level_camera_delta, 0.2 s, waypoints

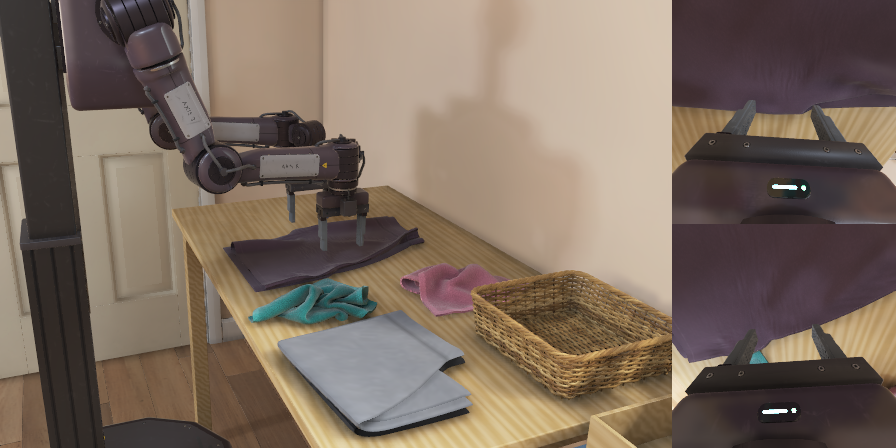R 18 563 1501, 0 100 0, 93 0 38, 79. L -65 564 1700, 0 100 0, -92 0 -38, 80. Base. Camera 623, 0 33 95, 100 -1 0

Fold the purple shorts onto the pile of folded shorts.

R496517499500500500500 L495518498 B500500500
